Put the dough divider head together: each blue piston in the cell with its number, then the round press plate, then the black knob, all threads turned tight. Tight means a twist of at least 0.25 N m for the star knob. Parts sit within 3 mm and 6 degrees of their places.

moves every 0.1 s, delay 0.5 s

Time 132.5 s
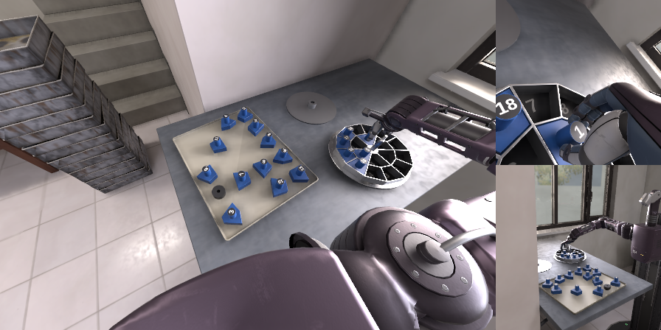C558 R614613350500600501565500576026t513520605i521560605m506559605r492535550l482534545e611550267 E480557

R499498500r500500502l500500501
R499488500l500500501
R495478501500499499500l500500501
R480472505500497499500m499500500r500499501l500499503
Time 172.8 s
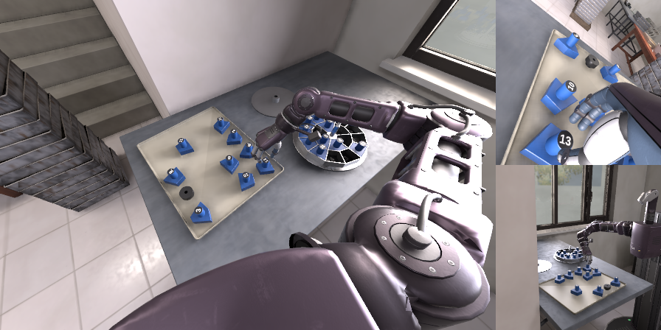C558 R516610323500600500405500468030t513518605i520561606m505561605r491534556l482533550e593560299 E480557

R499501500t500502499i500497499m500499500
Rt500508498i499495498m500499499r500500499l500500499
Ri499495499r500500498l501500498
R500494499i499496499r500500497
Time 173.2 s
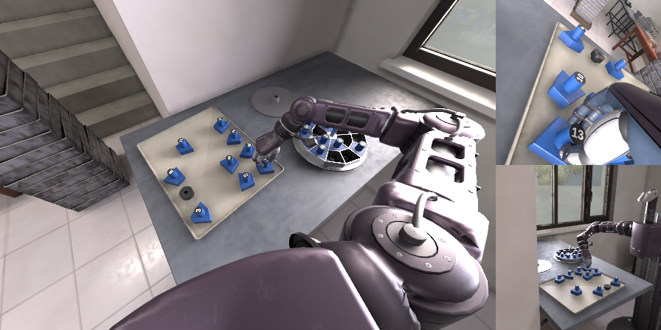C558 R516615323500600500405500468020t513523605i520555606m505556605r491534556l482533550e592561299 E480557

R499483499t501506499l501500498
R505468500500502500500r500501498
R515455501500504500500l500501499
R529456503500512500500t501507499i499495499m500498499r500501498l500501499
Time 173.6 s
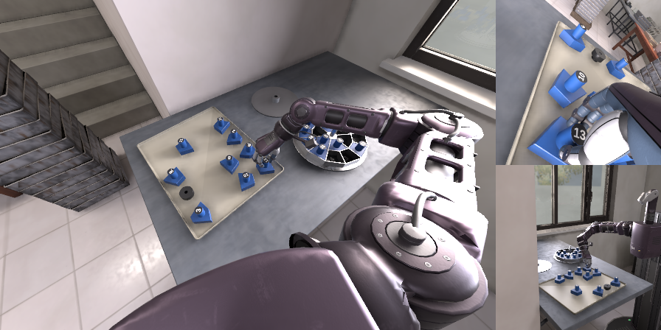C558 R516615323500600500405500468018t513522604i520553606m505554605r491534555l482533549e592561299 E480557

R541469504500523500500t501508499l500501499
R549484505500532500500l500500499
R551493505500536500500m500497499r500500499l500500499
R550497505500536500500
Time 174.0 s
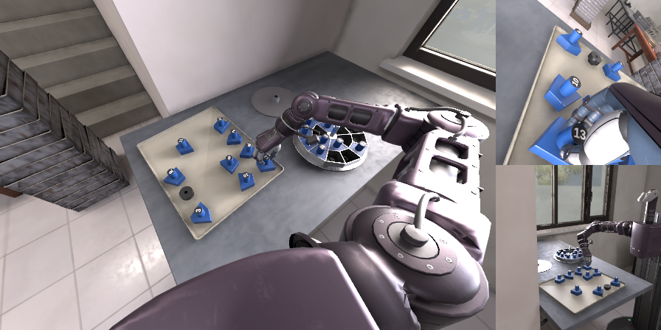C558 R518607323500600500405500469019t512523604i520553606m505554605r491534552l482533547e595557297 E480557

R550499505500536500500e518485451
R551499506500536500500
R551500505500536500500
R551500505500536499500
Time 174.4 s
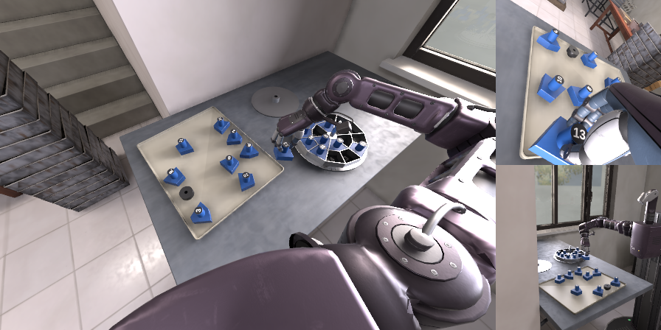C558 R535596325500600500400500503018t512523605i520553606m505555605r492535551l482534546e607549279 E480557

R550500505500536499500
R550500506500536499500
R552501506500536500500e500491477
R547507506500530500500
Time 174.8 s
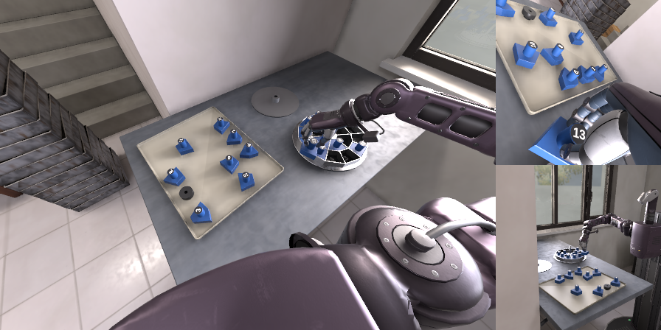C558 R558596328499600500418499557018t512523605i520553606m505554605r492534550l482534545e613543260 E480557

R537517505500519499500
R522521503500509499500
R509518502
R501511500
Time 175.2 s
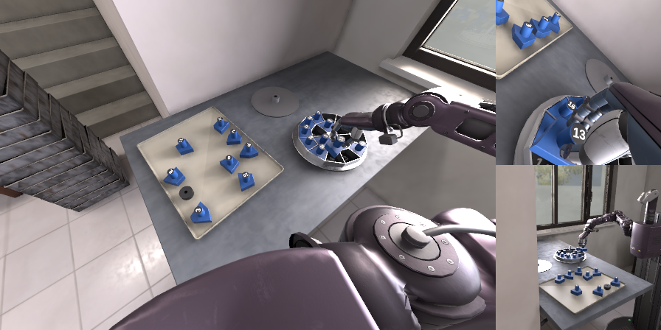C558 R576596330500600500450500587018t512523605i520553606m505554605r492534550l482534545e613538249 E480557

Rt502508498m500498499r500501499
R498501500
hold
hold
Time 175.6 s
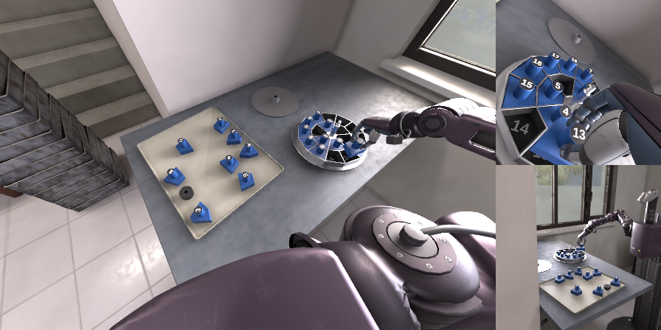C558 R590602331499600500472500596018t512523605i520553606m505554605r492534550l482534545e613538248 E480557

hold
hold
hold
R498499501
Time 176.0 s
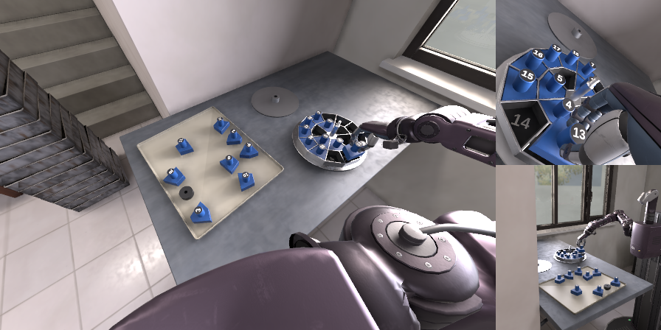C558 R590604331500600500472500596018t513523605i520553606m505554605r492535549l482534545e613538249 E480557

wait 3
R500502500499500502500
R500504500497501503500
R500507500498501503500
R500508500499500501500
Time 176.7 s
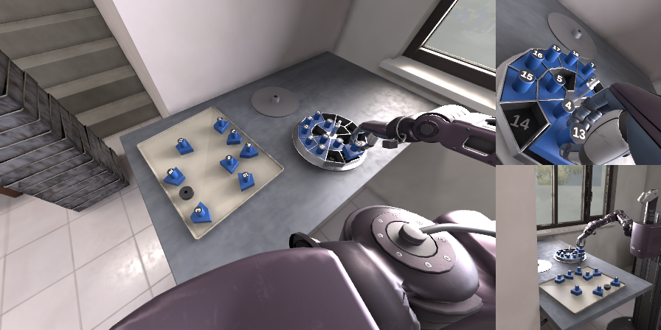C558 R590604331500600500472500596018t513523605i520553606m505555605r492535549l482534545e613538249 E480557

R499511499
R499512500
R499513500
R499512500
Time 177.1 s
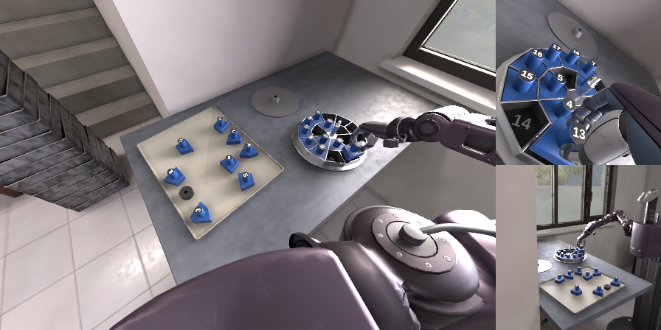C558 R590606331497600498473501596018t513523605i520553606m505555605r492535549l482534545e613539250 E480557

R498509500
R498505500
R499501500
hold
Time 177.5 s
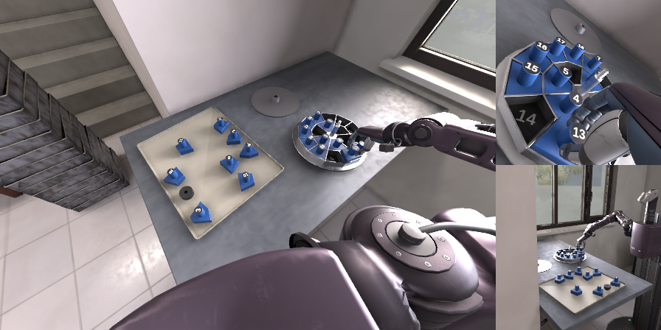C558 R590611331496600497473502596018t513523605i520553606m505554605r492535549l482534545e613539251 E480557

hold
hold
hold
Rt500504499i500497499m500499500
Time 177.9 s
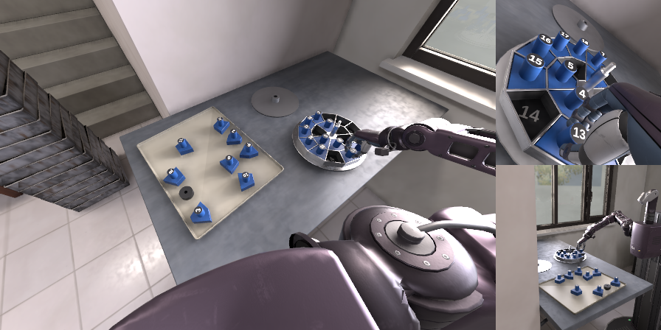C558 R590613331496600497473501596018t513523605i520553606m505554605r492535549l482534545e613540252 E480557

Rt500499500i500499500m500499500
Rt500498500i500502500m500502500
Rt500496500i499504500m500504500
Rt500494500i500509499m500508500r500500501l500500501
Rt500497500i500507499m500504500r500500502l500499502
Ri500503499r500500503l500499503
Rl501499503
hold
Rr500500502
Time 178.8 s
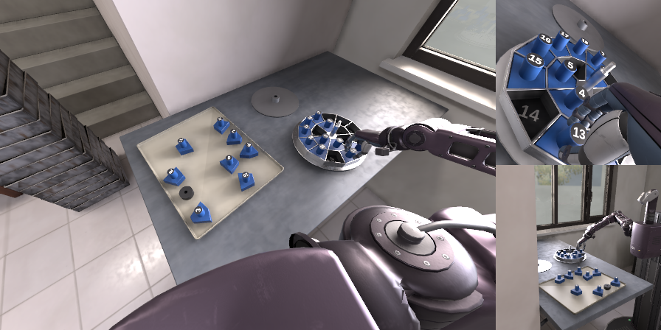C558 R590613331496600497473502596027t513519605i520558606m505559605r492535550l482534546e613540252 E480557

R498494500i500499500l500500501
R498483500
R488474504500499500500r500499501
R471472510500497500500
R454478516500494500500
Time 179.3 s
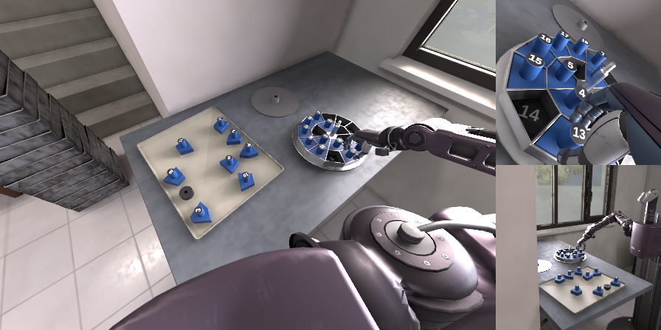C558 R590613331496600497473502596031t513518605i520561605m505561605r492535553l482533549e613540252 E480557

R444489520500489500500r500499501
R438496522500485500500
R437499522500484499500
R436499522500483499500
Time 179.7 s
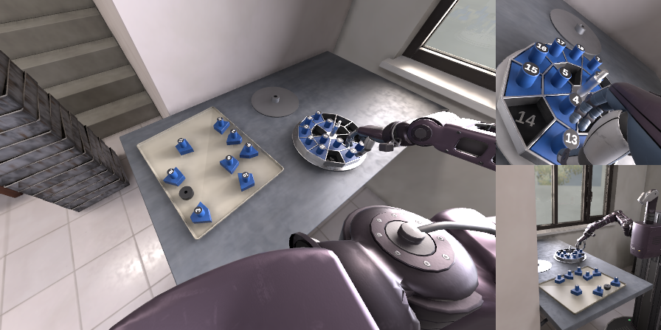C558 R587606332497600498472501596030t513518605i520560605m505561605r492535555l482533550e613539252 E480557

R436499522500483499500
R436499522500483499500
R437499521500484499500
R438499521500484499500e465516549
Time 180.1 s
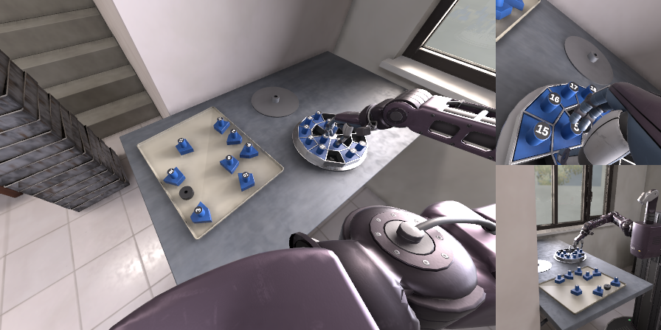C558 R562602341498600497454502589030t513518605i520560605m505561605r492533556l482533550e611545268 E480557

R437499521500483499500
R437499521501483499500
R437500520501484499500
R437499521501484499500
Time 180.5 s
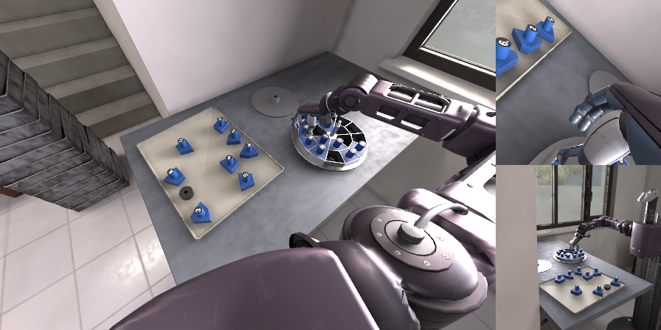C558 R540601349500600496437503577030t513518605i520560605m505561605r492533556l482533550e601555289 E480557

R438499521502483500500
R438500520502484502500
R438501520503485504500e443502522
R445504518503488503500e446502516
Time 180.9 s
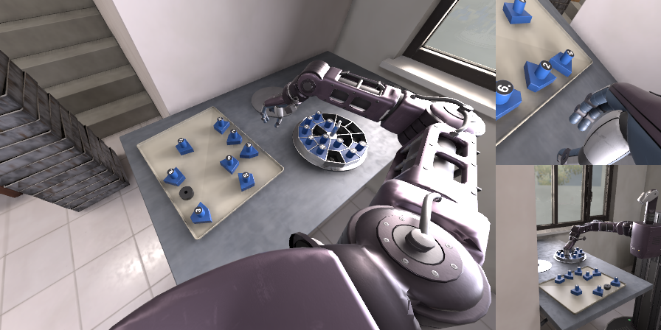C558 R516601358502600496421504561030t513518605i520560605m505561605r492533556l482533550e583560308 E480557

R455508515503493502500
R470512510501497501500
R485512505
R495509502
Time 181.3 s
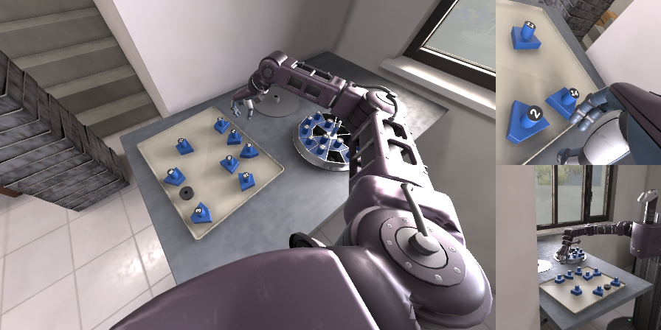C558 R487602368502600498408502539030t513518605i520560605m505561605r492533556l482533550e560562320 E480557

hold
R500501499501500500500
hold
hold
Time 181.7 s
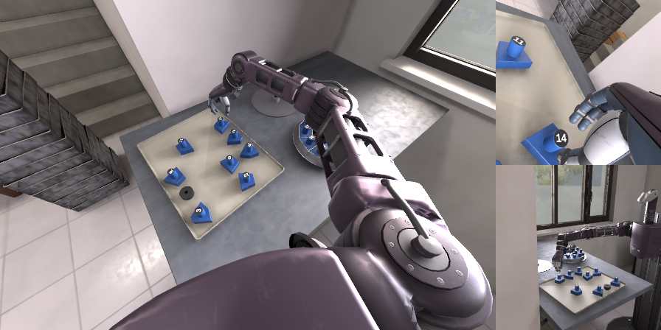C558 R475605372500600499405501532030t513518605i520560605m505561605r492533556l482533550e545564322 E480557

hold
hold
R501499498
hold
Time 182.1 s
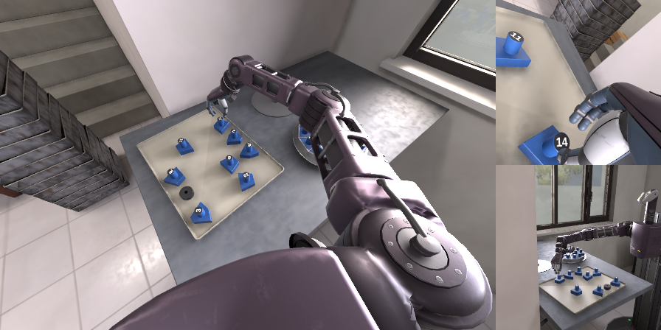C558 R474607373500600500405500532030t513518605i520560605m505561605r492533556l482533550e545564322 E480557

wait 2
R500505498
R500511497
R500515498
R499516499t500506499i500496500m500495500
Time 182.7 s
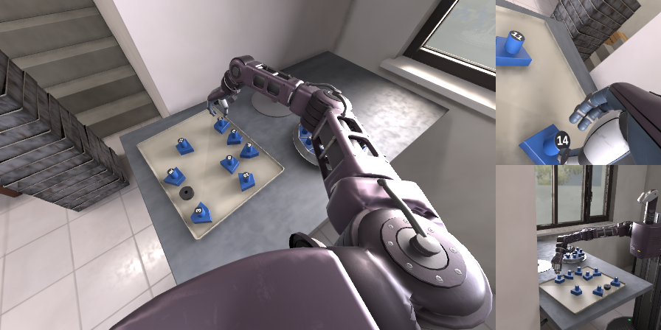C558 R474607373500600500405500532030t513518605i520560605m505561605r492533556l482533550e545564322 E480557

R499514499
R500510499t500506500i500496500m500495500
R500504499i500496500m500495500
Rt500498500i500496500m501500500
Ri500498500m500501500
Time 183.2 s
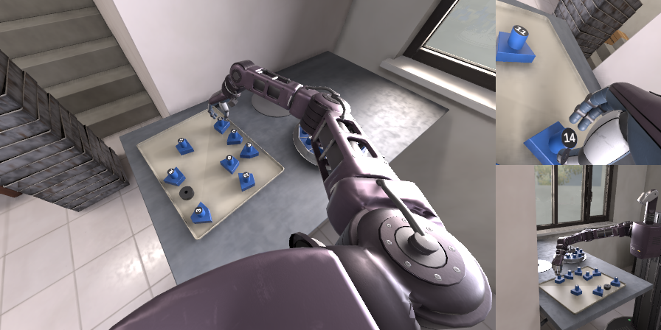C558 R474611372500600500405500532030t513518605i520560605m505560605r492533556l482533550e545567322 E480557

Rt500506499i499500500m500498499r500500499
Ri499499500m500497499r500500498l500500498
R500494499t500506499r500500497
R500483499i500498499l501500498
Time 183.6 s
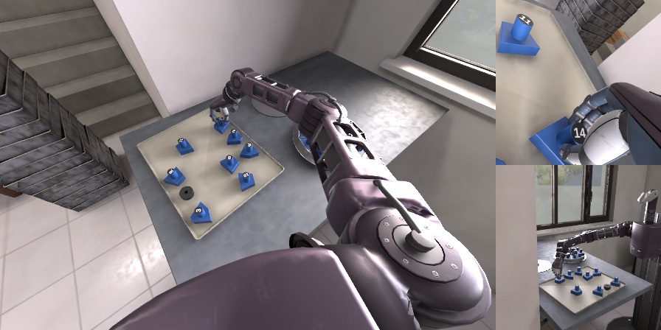C558 R474615373500600500405500532020t513523605i520555605m505555606r492533556l482533550e545569321 E480557

R503467498r500501498l501501498
R509453495
R522452489500504499500m500497499r500501499l500501499e529474500
R538461483499510497500t500505499r500501499
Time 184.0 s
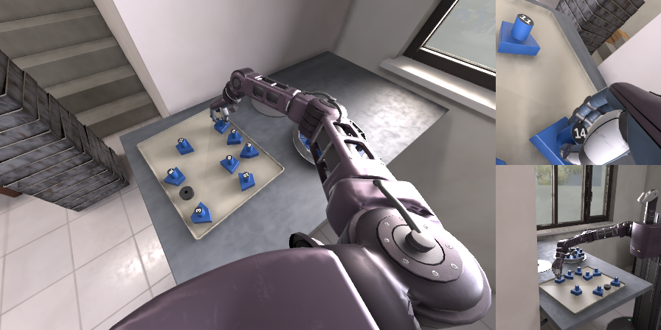C558 R474615372500600500405500532019t513523605i520555606m505555605r492533554l482533548e545568321 E480557

R552475478498517496500t500506499i500497500m500496499r500501498l500500499
R558487475497521496500
R560494474498523498500
R561498473499524499500i499498499
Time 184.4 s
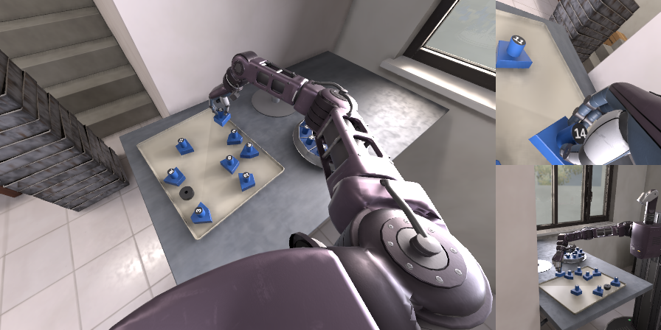C558 R481597370501600500407501536019t513523604i520555605m506555605r492534552l482534546e551561322 E480557

R561500473499524500500
R561501473500524501500
R561501474501524501500
R561500474501524501500
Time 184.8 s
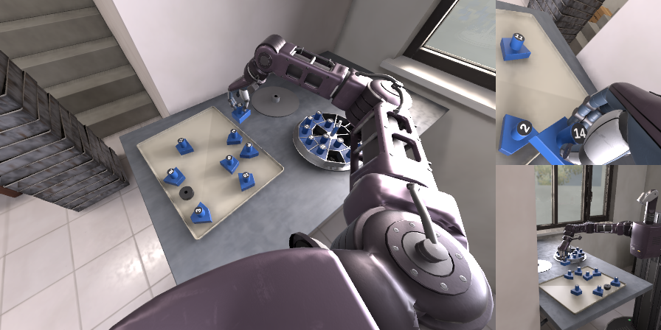C558 R501592362504600498418505557019t513523605i520554605m506555605r492535550l482534546e574556314 E480557

R560500474501524501500
R561501474501525500500
R561501474501524500500
R560501474501524500500
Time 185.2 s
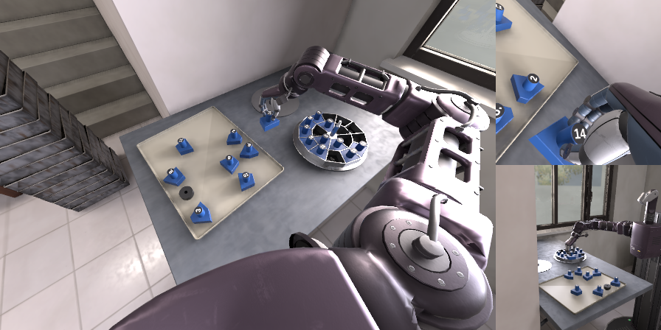C558 R525592351502600497442503581019t513523605i520555605m506555605r492535550l482534546e595554298 E480557

R559502474501522500500e517485442
R558505475500520500500e511487445
R549513479500515500500e506490455
R533524486499508499500e502494475
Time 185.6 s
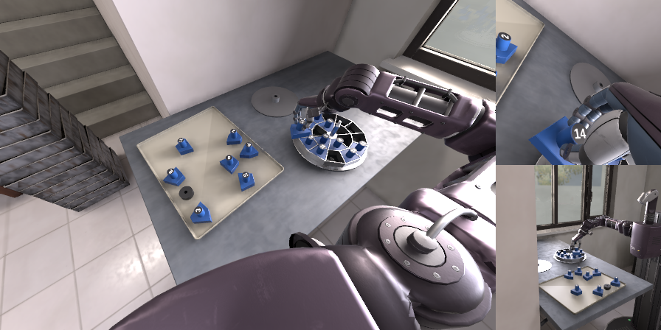C558 R550593341500600499472501596019t513523605i520555605m506555605r492535550l482534546e608548276 E480557

R516526494e501500491
R505520498e501501498
R500511500
hold
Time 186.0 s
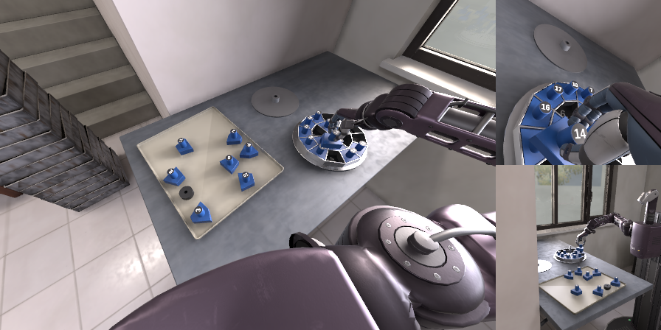C558 R573595332499600500500500600019t513523605i520555605m506555605r492535550l482534546e613542254 E480557

R499501500
hold
hold
hold
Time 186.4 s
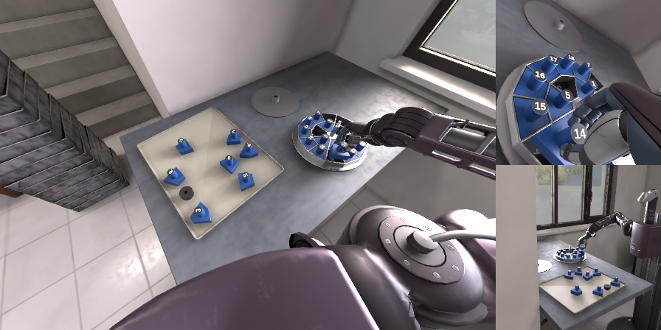C558 R577604330500600500502500600019t513523605i520555605m506555605r492535550l482534546e614543252 E480557

hold
R498499501
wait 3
R499502501
R499505501499501499500
R499507500498501499500
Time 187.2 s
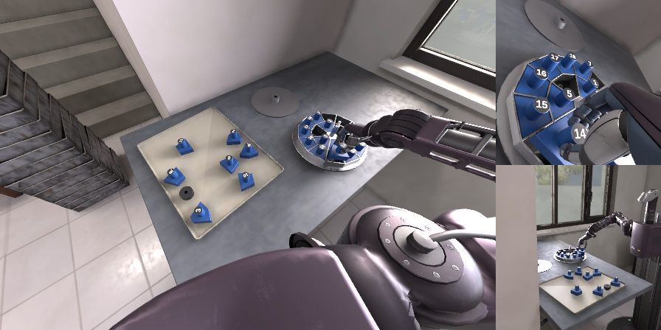C558 R577604330500600500502500600019t513523605i520555605m506555605r492535550l482534546e613543253 E480557

R499508500
R499511500
R498513499
R498514499
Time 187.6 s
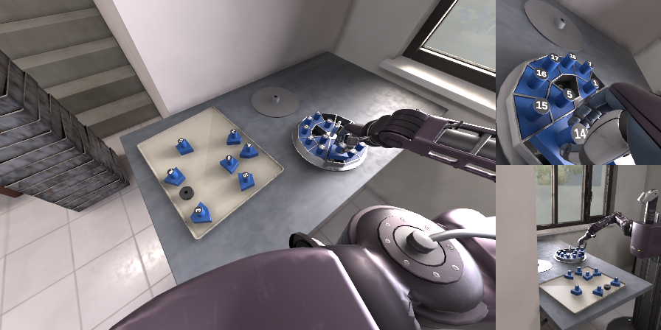C558 R577605330501600499502501600019t513523605i520555605m506555605r492535550l482534546e613543254 E480557

R499512500
R500508501
R499504500
R499501500
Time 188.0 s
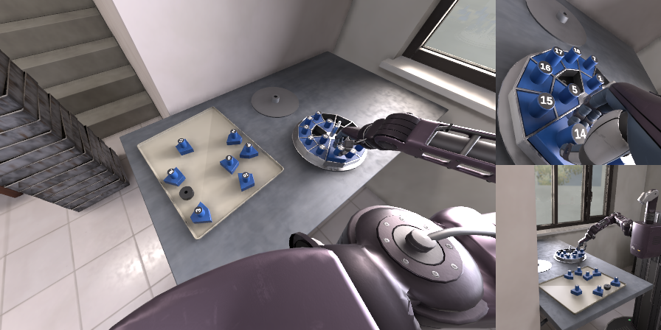C558 R577610330501600498502502600019t513523605i520554605m506555605r492535550l482534546e613544255 E480557

R499501500t501507498i500499500m499497499
hold
hold
Rt501503500i500499500m500498500
